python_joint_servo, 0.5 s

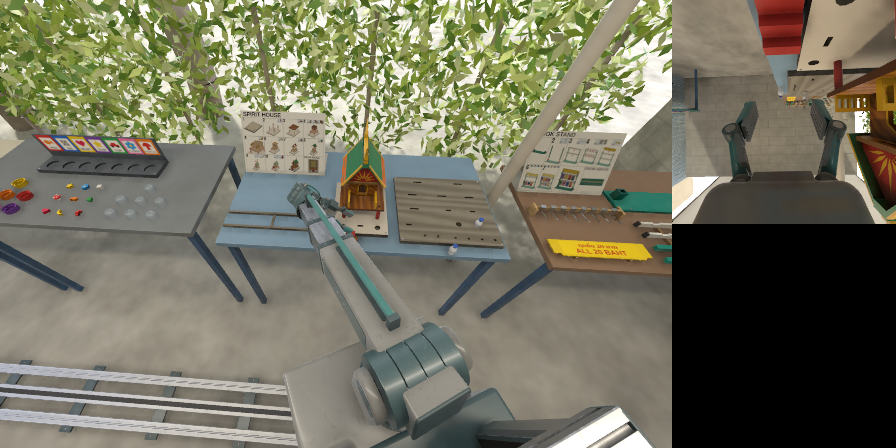R joints -4 75 90 90 -46 -102 -61, 594 -121 116, -33 -72 -61, 91 -41 0, 68. Torso joints 707. Base. Camera 25 144 909, 58 -21 -79, -34 -94 0
arm.servo_j([-0.070, 1.315, 0.090, 0.090, -0.795, -1.784, -1.056])
arm.gripper.move(0.068)
torso.move(0.707)
base.move(0.000, 0.000, 0.000)

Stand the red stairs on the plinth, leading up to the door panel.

arm.servo_j([-0.068, 1.225, 0.099, 0.099, -0.778, -1.714, -0.992])
